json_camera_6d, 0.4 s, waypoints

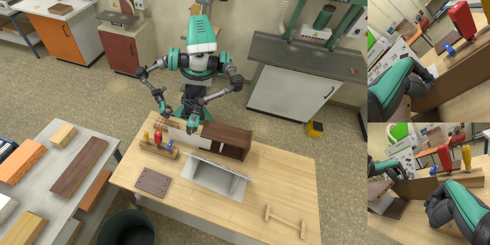R -75 -51 1368, 80 56 22, -33 71 -62, 0, tips 21 44 81, 17 48 125, 6 44 74, -10 40 66, -23 39 60. L 38 68 1261, -6 76 65, 34 -59 73, 0, tips 16 -38 123, 24 -49 125, 6 -49 125, -10 -43 56, -22 -41 51. Base. Camera 1209, 3 -60 -80
{"right": {"position": [-0.075, -0.051, 1.368], "rotation": [0.500, -0.426, -0.753, -0.327, 0.713, -0.621], "gripper": 0.000, "thumb": [0.021, 0.044, 0.081], "index": [0.017, 0.048, 0.125], "middle": [0.006, 0.044, 0.074], "ring": [-0.010, 0.040, 0.066], "little": [-0.023, 0.039, 0.060]}, "left": {"position": [0.038, 0.068, 1.261], "rotation": [-0.940, -0.263, 0.219, 0.337, -0.594, 0.731], "gripper": 0.000, "thumb": [0.016, -0.038, 0.123], "index": [0.024, -0.049, 0.125], "middle": [0.006, -0.049, 0.125], "ring": [-0.010, -0.043, 0.056], "little": [-0.022, -0.041, 0.051]}, "base": [0.000, 0.000, 0.000]}

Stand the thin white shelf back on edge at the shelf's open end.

{"right": {"position": [-0.075, -0.051, 1.368], "rotation": [0.501, -0.426, -0.753, -0.327, 0.713, -0.621], "gripper": 0.000, "thumb": [0.021, 0.044, 0.081], "index": [0.017, 0.049, 0.125], "middle": [0.007, 0.043, 0.075], "ring": [-0.010, 0.041, 0.067], "little": [-0.023, 0.039, 0.060]}, "left": {"position": [0.054, 0.071, 1.257], "rotation": [-0.939, -0.263, 0.220, 0.337, -0.594, 0.730], "gripper": 0.000, "thumb": [0.023, -0.082, 0.095], "index": [0.014, -0.022, 0.109], "middle": [0.003, -0.025, 0.106], "ring": [-0.010, -0.043, 0.056], "little": [-0.021, -0.041, 0.052]}, "base": [0.000, 0.000, 0.000]}
